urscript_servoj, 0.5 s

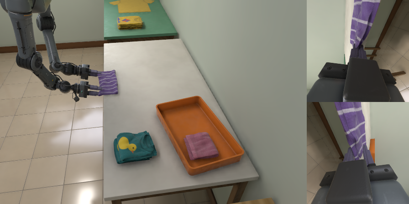R joints -12 4 -67 45 71 14 -45, 278 -103 8, 97 0 -26, 26 0 97, 32. L joints -13 4 -63 48 68 16 -48, 276 102 9, 96 0 -26, -26 0 -96, 6. Torso joints 608. Base. Camera 415 -1387 933, 12 77 -63, 99 -16 0
servoj([-0.2018, 0.0650, -1.1636, 0.7928, 1.2307, 0.2405, -0.7819]) # right
rq_move(169) # right
servoj([-0.2317, 0.0716, -1.1072, 0.8404, 1.1865, 0.2803, -0.8355]) # left
rq_move(238) # left
set_torso([0.608])
set_base([0.000, 0.000, 0.0000])

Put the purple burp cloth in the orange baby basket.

servoj([-0.1961, 0.0415, -1.1479, 0.7449, 1.2271, 0.2622, -0.7637]) # right
rq_move(107) # right
rq_move(242) # left
